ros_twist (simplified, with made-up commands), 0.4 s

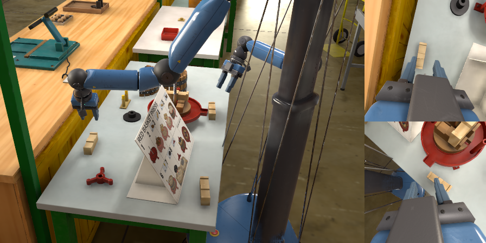R 305 -41 925, -6 54 -84, 99 11 1, 46. L 420 584 923, 29 -25 -92, -64 -77 0, 45. Base. Camera -896 1124 1761, 67 -52 -53, -60 -80 3

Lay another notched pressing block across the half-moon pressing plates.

right_twist: {linear: {x: 0.001, y: 0.000, z: -0.013}, angular: {x: 0.00, y: 0.00, z: 0.00}}
right_gripper: {position: 0.046}
left_twist: {linear: {x: 0.001, y: 0.001, z: -0.012}, angular: {x: 0.00, y: 0.00, z: 0.00}}
left_gripper: {position: 0.045}
cmd_vel: {linear: {x: 0.000, y: 0.000}, angular: {z: 0.000}}
